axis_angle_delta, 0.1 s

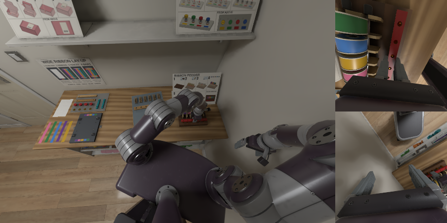R 276 -320 307, 0 0 -100, 0 100 0, 94. L 481 -34 69, 0 1 -100, -91 -41 0, 19. Base. Head 21 59. Camera 6 23 914, 48 19 -86, 36 -93 0

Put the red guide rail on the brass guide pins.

right position: 0.0 0.0 0.0; rotation: -0.94 -0.34 0.00 0.1
left position: 0.1 0.0 0.0; rotation: -0.23 0.97 0.01 0.5; gripper: 3.4
base: 0.0 0.0 0.0
